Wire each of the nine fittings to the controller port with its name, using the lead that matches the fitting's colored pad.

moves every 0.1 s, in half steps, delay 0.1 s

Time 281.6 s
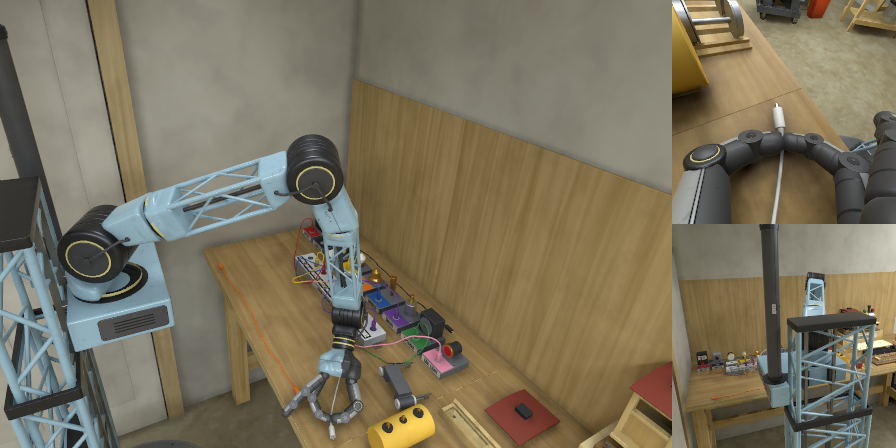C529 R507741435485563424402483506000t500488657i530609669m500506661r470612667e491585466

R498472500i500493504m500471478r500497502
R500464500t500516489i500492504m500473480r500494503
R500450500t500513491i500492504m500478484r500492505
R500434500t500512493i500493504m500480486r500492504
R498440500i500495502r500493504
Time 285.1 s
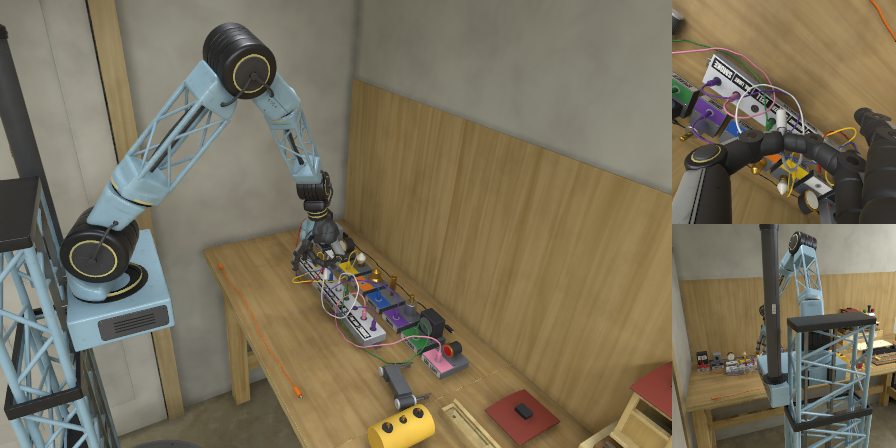C529 R499696548517598506413512547000t500489658i530594676m500506661r470595676e452536483

R491498613530516493500
R493498603528514492500e481502557
R493498593524512493500e478502559
R494498581522512495500e471502563
R494500570517510496500
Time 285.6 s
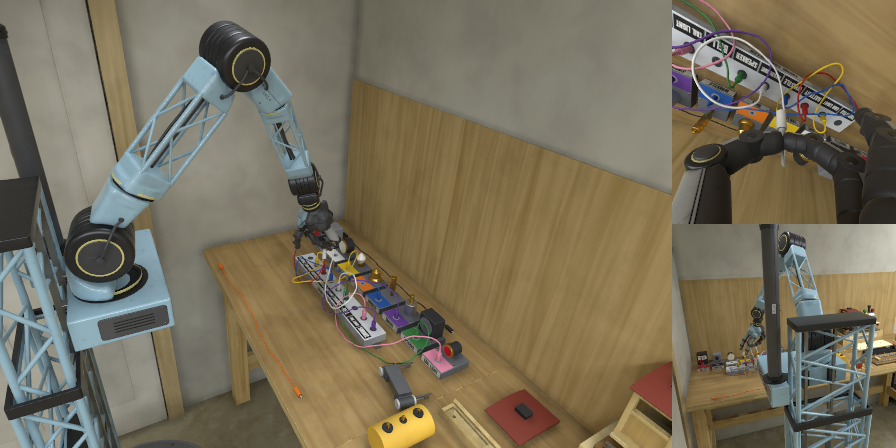C529 R497695573525594525420505560000t500489658i530594676m500506661r470595676e446536498

R494502564513506495500
R494502560513506495500
R495504558513506495500
R494504560511506496500
R494504560511504496500
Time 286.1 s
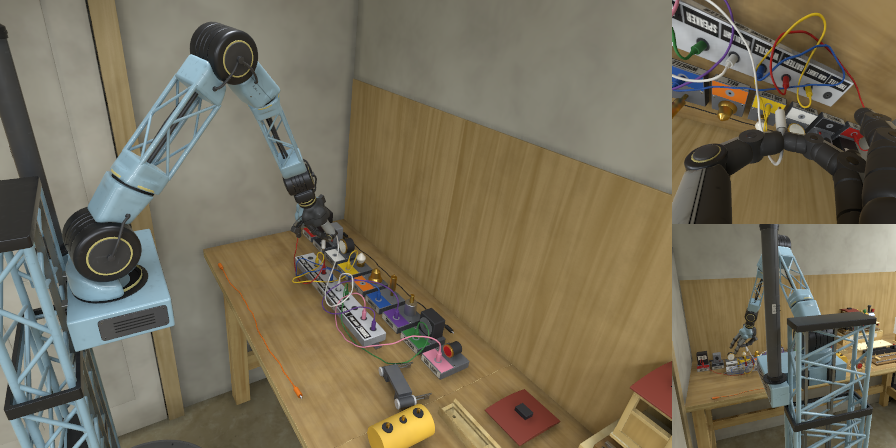C529 R495696590529590534424500565000t500489658i530594676m500506661r470595676e436538515

R497504559511504496500
R493512566512506494500e441524587
R494524579512506494500e444538594
R500540588513508495500e447556605
R509560586511508496500e462572604
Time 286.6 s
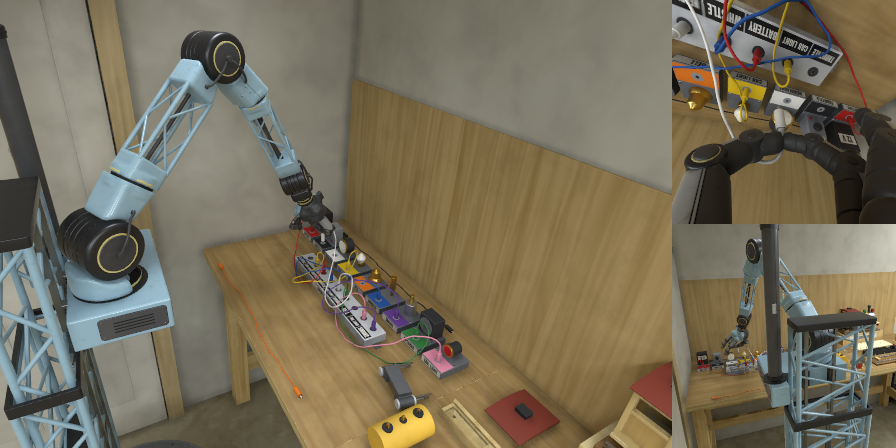C529 R494701608533585541427496568000t500489658i530594676m500506661r470595676e425545535

R524566567507508497500
R532566546
R536560531502502498500
R530552519
R524538512
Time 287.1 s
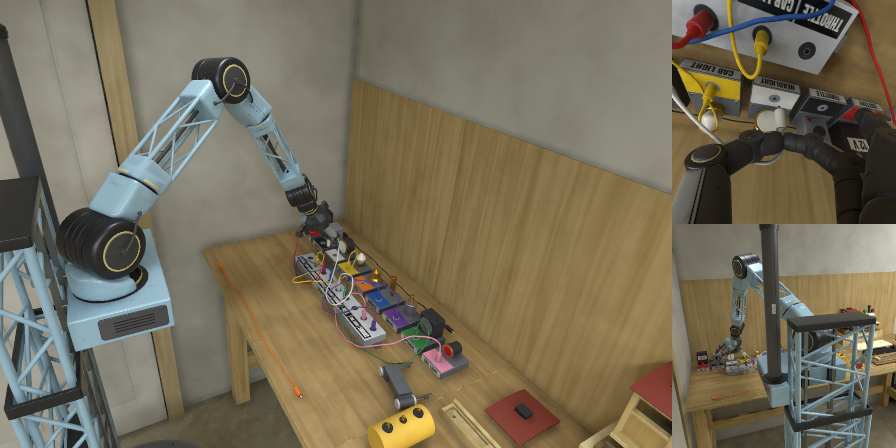C529 R502716620536583542430494571000t500489658i530594676m500506661r470595676e427562549

R513520505
Rt500522483i500499501m500465469r500498501
Rt500519486i500494502m500468474r500493503
Rt500516489i500491503m500473479r500492503
Rt500513491i500494502m500477484
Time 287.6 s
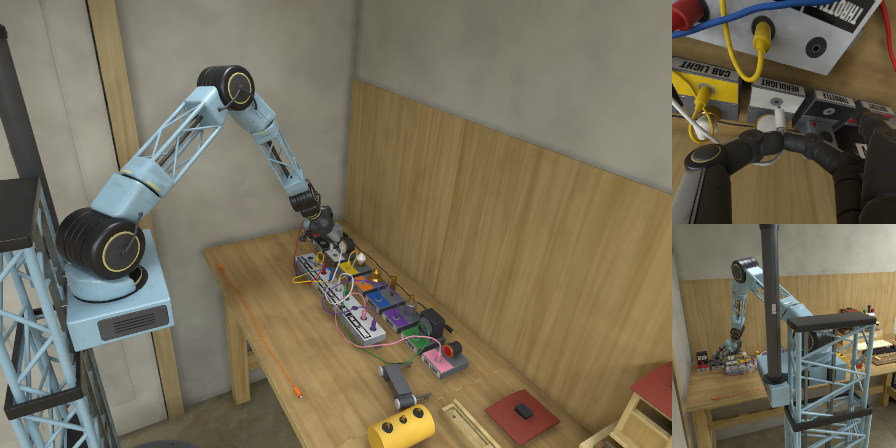C529 R503719621536583543430494571000t500489658i530589678m500506662r470590678e429564551

Rt500512492i500501500m500479485r500500501
Ri500504499r500504499
Ri500505498r500505498
R502502502
R507508504i500503499r500503499
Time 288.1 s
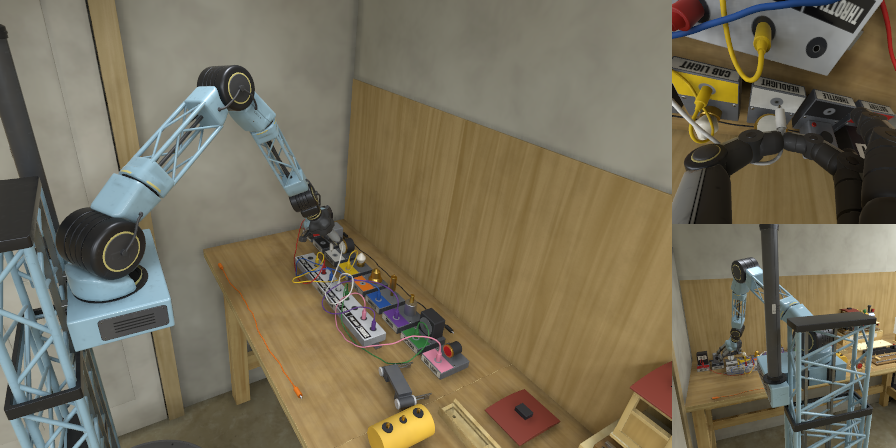C529 R503719621536583543430494571000t500488658i530592677m500506662r470592677e429565551

R513516507
R515520507
R513518507i500501500
R511512507
R509510506
